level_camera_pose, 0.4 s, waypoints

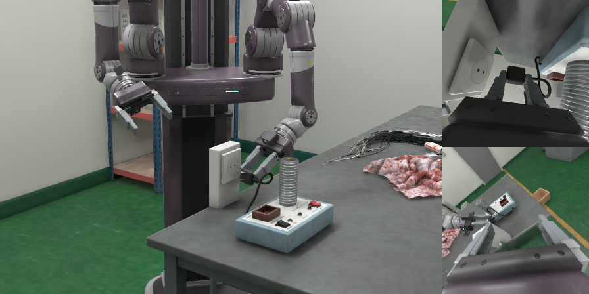R -179 368 1542, 60 50 -63, -79 29 -53, 94. L 86 499 1523, -65 56 -51, 67 11 -73, 39. Camera 615, 0 27 96, 100 -1 0
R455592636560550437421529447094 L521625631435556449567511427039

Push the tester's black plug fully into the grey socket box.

R455592636560550437421529446094 L522624631432548445556485418029
